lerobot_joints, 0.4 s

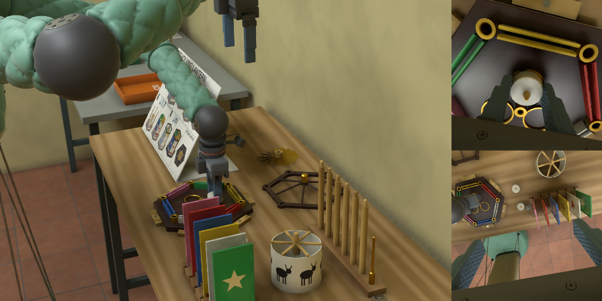R joints 112 70 -97 117 -78 98 -132, 647 -402 508, 0 0 -100, 0 -100 0, 110. L joints 69 14 -100 94 -112 78 -95, 655 -147 37, -1 1 -100, 0 -100 -1, 36. Torso joints 779. Base. Camera 192 -1670 920, 28 86 -43, 94 -33 -4
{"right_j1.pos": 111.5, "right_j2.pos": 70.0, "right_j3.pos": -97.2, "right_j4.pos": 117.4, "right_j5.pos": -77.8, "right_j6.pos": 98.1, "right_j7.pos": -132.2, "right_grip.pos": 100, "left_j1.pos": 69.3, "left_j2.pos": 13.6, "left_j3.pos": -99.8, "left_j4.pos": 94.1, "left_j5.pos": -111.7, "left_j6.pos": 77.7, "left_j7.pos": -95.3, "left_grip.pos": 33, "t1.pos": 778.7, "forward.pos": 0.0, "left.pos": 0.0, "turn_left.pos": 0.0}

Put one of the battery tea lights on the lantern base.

{"right_j1.pos": 111.5, "right_j2.pos": 70.0, "right_j3.pos": -97.2, "right_j4.pos": 117.4, "right_j5.pos": -77.8, "right_j6.pos": 98.1, "right_j7.pos": -132.2, "right_grip.pos": 100, "left_j1.pos": 69.3, "left_j2.pos": 13.8, "left_j3.pos": -99.8, "left_j4.pos": 94.4, "left_j5.pos": -111.9, "left_j6.pos": 77.5, "left_j7.pos": -95.2, "left_grip.pos": 0, "t1.pos": 778.7, "forward.pos": 0.1, "left.pos": 0.1, "turn_left.pos": 0.0}
